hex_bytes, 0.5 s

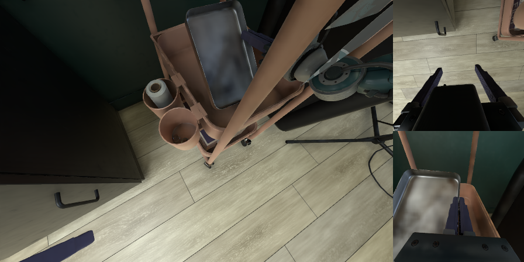R 133 227 356, -42 24 88, 91 5 42, 2. L -204 236 -102, 0 100 0, 87 0 49, 80. Camera 765, 0 93 36, 100 0 0

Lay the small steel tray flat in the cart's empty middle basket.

4F67859408DA3F2734FEE800800800800800800000
